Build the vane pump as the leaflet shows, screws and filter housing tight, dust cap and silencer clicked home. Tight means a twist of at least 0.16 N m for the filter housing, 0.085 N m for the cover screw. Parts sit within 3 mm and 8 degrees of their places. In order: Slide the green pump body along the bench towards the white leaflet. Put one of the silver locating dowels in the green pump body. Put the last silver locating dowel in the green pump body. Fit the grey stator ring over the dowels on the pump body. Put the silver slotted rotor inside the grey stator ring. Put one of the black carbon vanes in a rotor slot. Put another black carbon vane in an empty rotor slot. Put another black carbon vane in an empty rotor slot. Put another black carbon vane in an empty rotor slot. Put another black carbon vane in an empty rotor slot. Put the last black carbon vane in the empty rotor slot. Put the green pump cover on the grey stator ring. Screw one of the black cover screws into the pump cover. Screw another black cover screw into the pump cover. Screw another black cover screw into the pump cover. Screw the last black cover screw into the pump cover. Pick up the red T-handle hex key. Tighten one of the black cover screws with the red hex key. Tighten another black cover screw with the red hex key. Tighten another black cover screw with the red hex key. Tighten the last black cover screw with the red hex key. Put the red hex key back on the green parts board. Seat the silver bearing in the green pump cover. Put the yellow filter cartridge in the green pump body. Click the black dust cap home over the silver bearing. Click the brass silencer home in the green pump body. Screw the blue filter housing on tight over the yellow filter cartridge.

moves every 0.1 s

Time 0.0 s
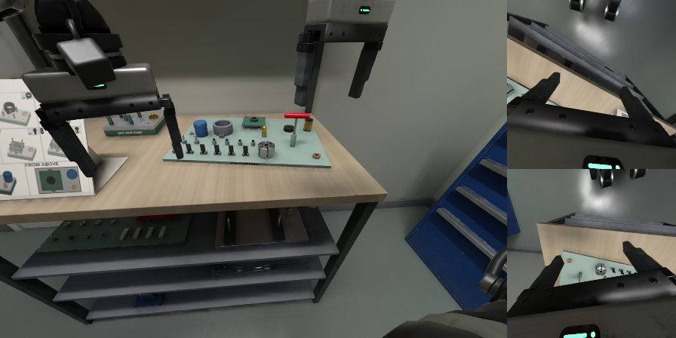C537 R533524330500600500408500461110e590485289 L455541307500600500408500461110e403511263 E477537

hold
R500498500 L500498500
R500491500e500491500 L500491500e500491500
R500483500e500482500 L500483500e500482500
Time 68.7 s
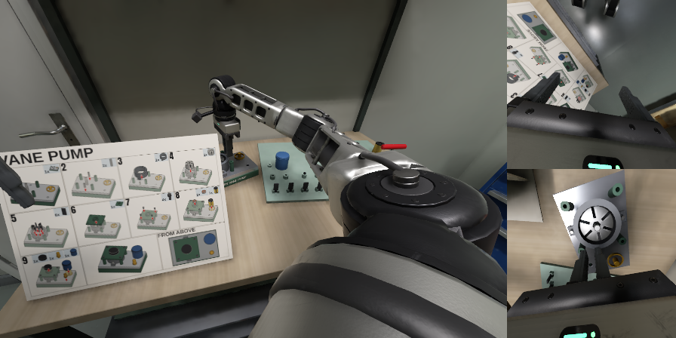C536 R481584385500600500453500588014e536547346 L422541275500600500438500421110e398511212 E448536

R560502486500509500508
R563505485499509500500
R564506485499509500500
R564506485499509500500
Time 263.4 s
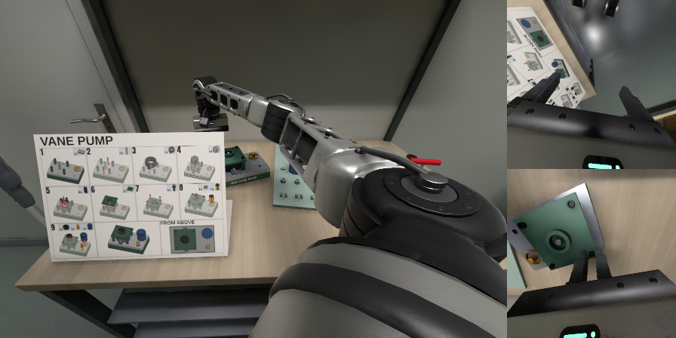C536 R464586395500600500406500466016e516539345 L422541275500600500438500421110e398511212 E448536

R500500500500476500500
R500500500
hold
hold
hold
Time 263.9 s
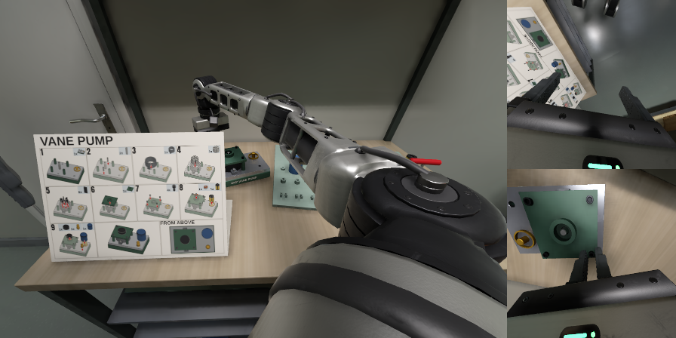C536 R464586395500600500415500447016e516539345 L422541275500600500438500421110e398511212 E448536

R500500500500500500485
hold
hold
hold
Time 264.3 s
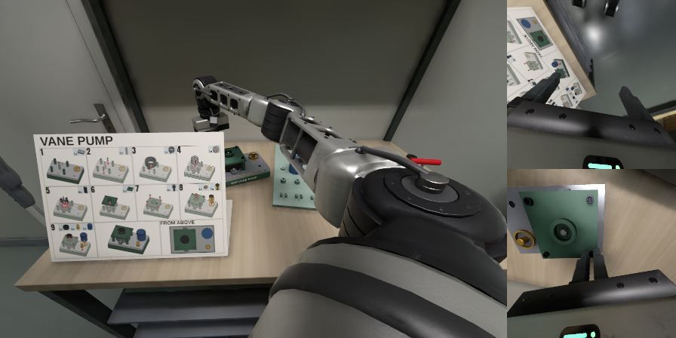C536 R464586395500600500415500447009e516539345 L422541275500600500438500421110e398511212 E448536

R500499500500513500500
R500500500500536500500
R500500500500554500500
R500500500500559500500
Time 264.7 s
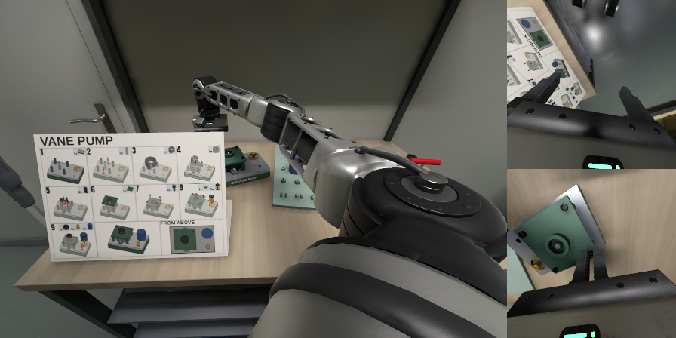C536 R464586395500600500400500500009e516539345 L422541275500600500438500421110e398511212 E448536

R500500500500560500500
R500500500500560500500e498506499
R500500500500560500500
R500500500500560500500
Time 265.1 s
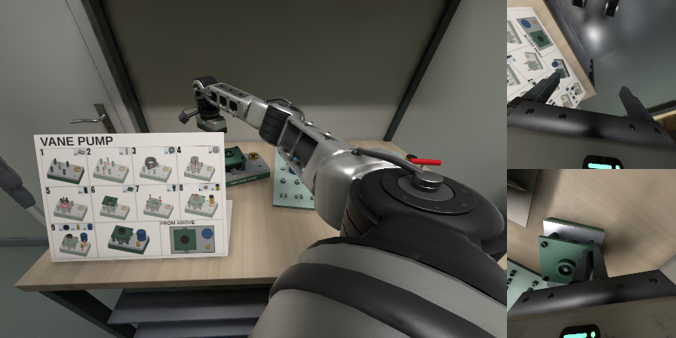C536 R464586395500600500436500577009e515541345 L422541275500600500438500421110e398511212 E448536

R500500500500560500500
R500500500500560500500
R500500500500560500500
R500500500500560500500
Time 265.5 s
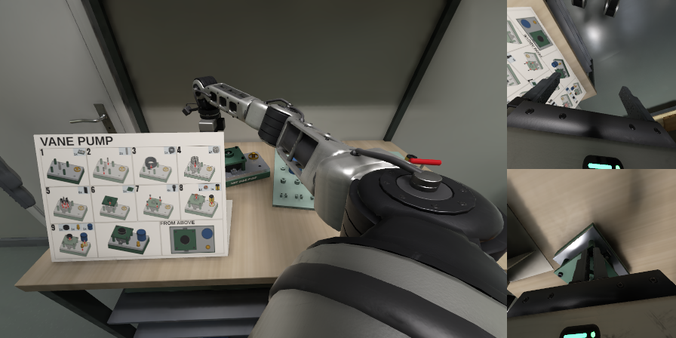C536 R464586395500600500518500598009e515541345 L422541275500600500438500421110e398511212 E448536

R500500500500560500500
R500500500500560500500
R500500500500560500500
R500500500500560500500
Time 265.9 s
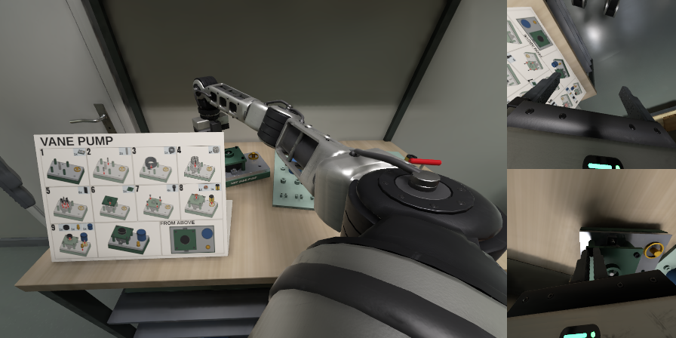C536 R464586395500600500587500549009e515542344 L422541275500600500438500421110e398511212 E448536

R500500500500560500500
R500500500500560500500
R500500500500560500500
R500500500500560499500
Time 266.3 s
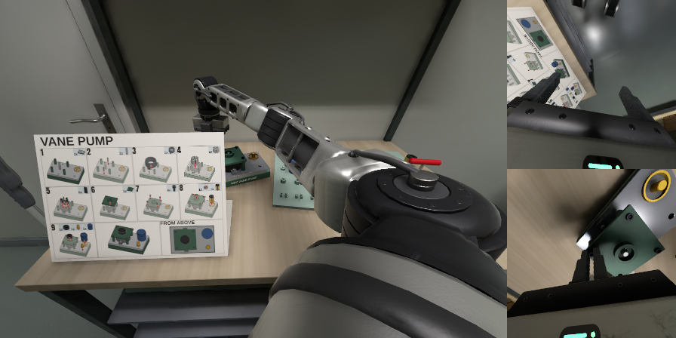C536 R464586395500600500593500464009e515543344 L422541275500600500438500421110e398511212 E448536

R500500500500560499500
R500500500500560500500
R500500500500560500500
R500500500500560500500
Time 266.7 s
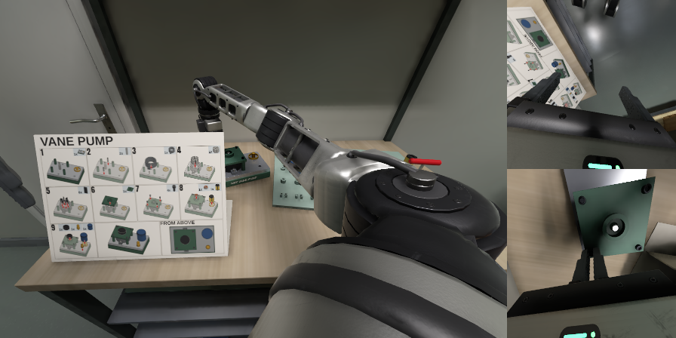C536 R464586395500600500532500405009e514544344 L422541275500600500438500421110e398511212 E448536

R500500500500560500500
R500500500500560500500
R500500500500547500500
R500500500500524500500
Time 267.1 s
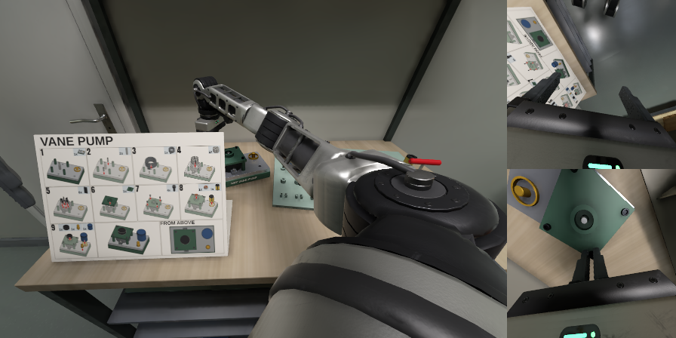C536 R464586395500600500460500409009e514545344 L422541275500600500438500421110e398511212 E448536

hold
hold
hold
hold
R500500500500500500515
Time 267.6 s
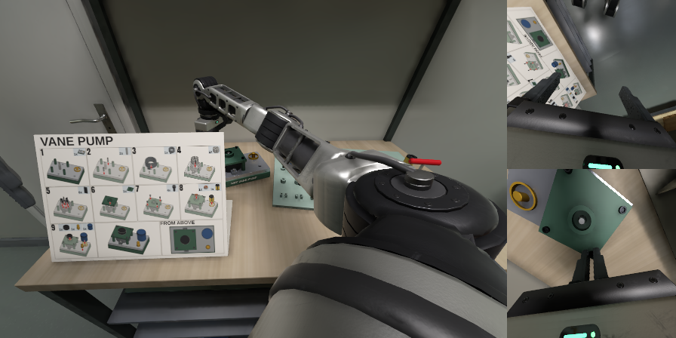C536 R464586395500600500458500409014e514545344 L422541275500600500438500421110e398511212 E448536

R500500500500500500506
hold
hold
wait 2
R500494500
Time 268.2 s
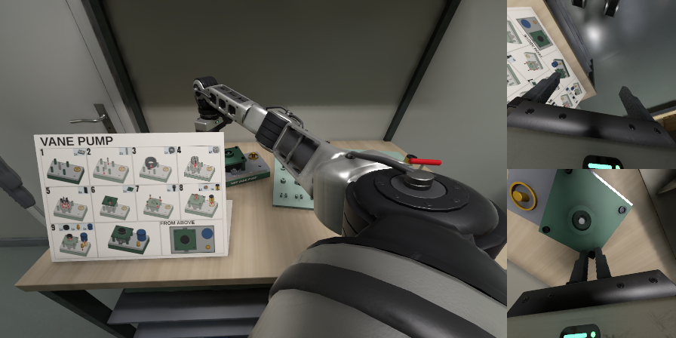C536 R464586395500600500458500409015e514545344 L422541275500600500438500421110e398511212 E448536

R503488499
R517485497500499500500e517503504
R534486494500498500500
R551490492500497500500
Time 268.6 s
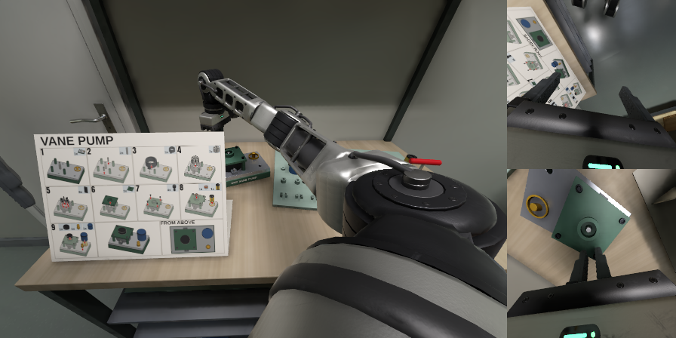C536 R471581393500600500459500409015e522546345 L422541275500600500438500421110e398511212 E448536

R560492489500497500521
R564494488499497500500
R565496488499496500500
R565497488499496500500
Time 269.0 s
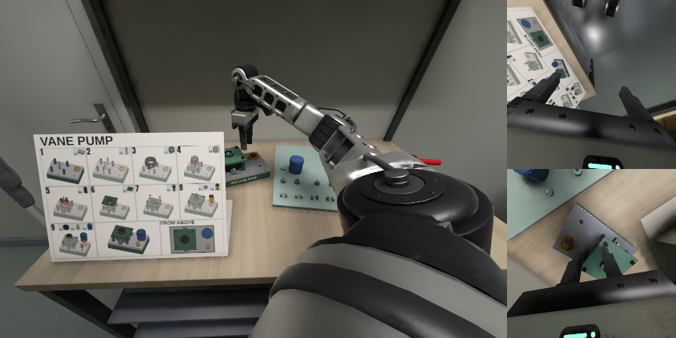C536 R497578389500600500464500407036e549546344 L422541275500600500438500421110e398511212 E448536

R566497487499496500500
R565497487499497500500
R565497488500497500500
R565496488500496500500
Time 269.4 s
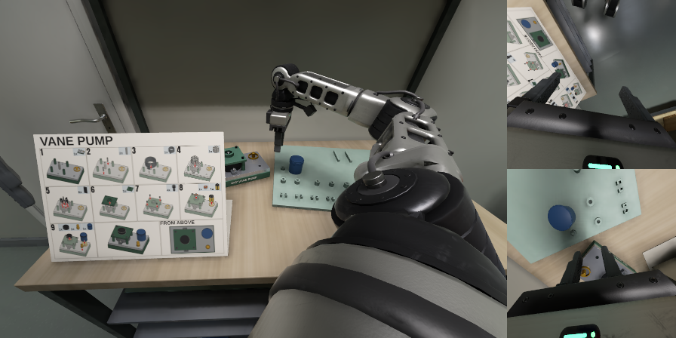C536 R525577383500600500468500405036e575532332 L422541275500600500438500421110e398511212 E448536

R565496488499496500500e537454461
R565496488499497500500e529466462
R565497489500497500500e524473463
R565497488500497500500e520479465
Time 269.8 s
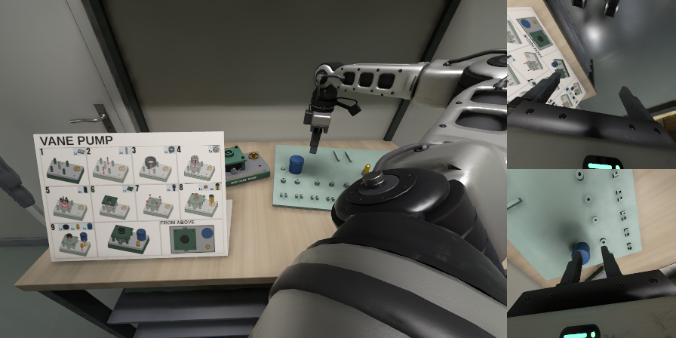C536 R553576378500600500474500404036e589515316 L422541275500600500438500421110e398511212 E448536

R564496488500497500500e517486468
R565497488500497499500e515492471
R565497488500497499500e512495474
R565497488500496500500e510498478
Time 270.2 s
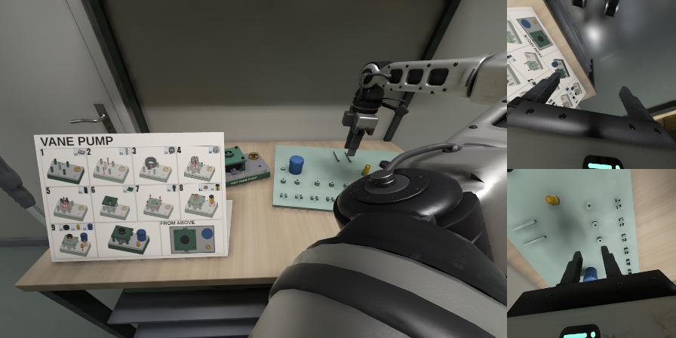C536 R580574373500600500478500402036e596511303 L422541275500600500438500421110e398511212 E448536

R564496488500496500500e509502482
R564497488500497499500
R565497488499497499500
R565497489500496499500
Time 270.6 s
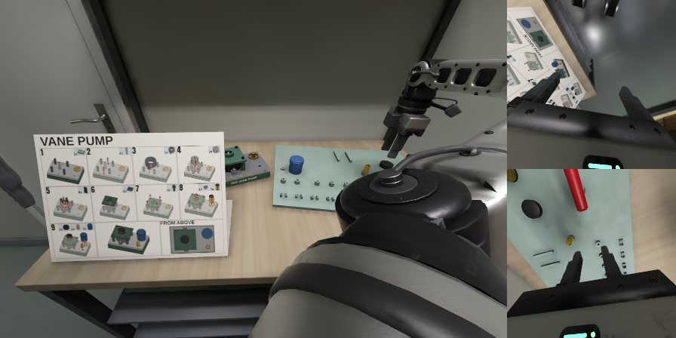C536 R608573368500600500483500402036e599512296 L422541275500600500438500421110e398511212 E448536

R562497489500496499500
R553498490500497499500
R540498493
R522499497500499500500
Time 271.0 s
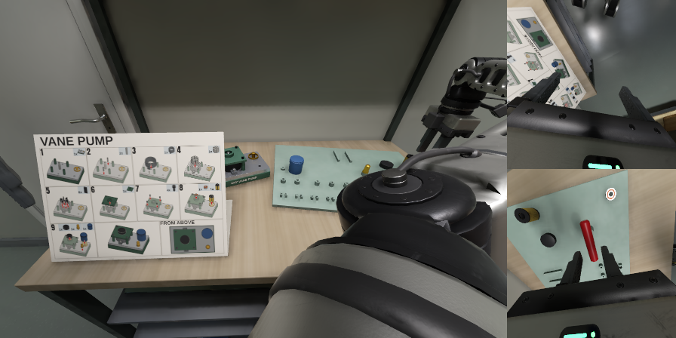C536 R630572363500600500487500401036e599516298 L422541275500600500438500421110e398511212 E448536

hold
R501500500
R500500500500500499500
hold
